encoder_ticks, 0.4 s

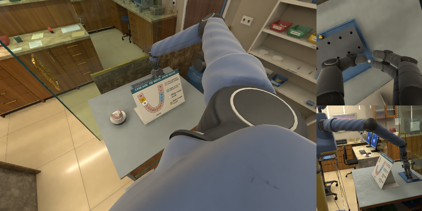R joints 89 59 -123 77 -59 -12 -118, 766 -736 920, 8 -30 -95, -68 -71 17, 11, tips 0 -17 158, 15 16 160, -15 16 160. Torso joints 918. Base. Head -45 52. Camera 110 -64 1726, 43 -43 -79, -71 -71 0
3060,2724,653,2926,1381,1914,710,11,0,-17,158,15,16,160,-15,16,160,918,0,0,2048,1535,2639

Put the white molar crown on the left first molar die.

3058,2725,652,2928,1384,1912,711,11,0,-17,159,15,16,159,-15,16,159,918,0,0,2048,1536,2639
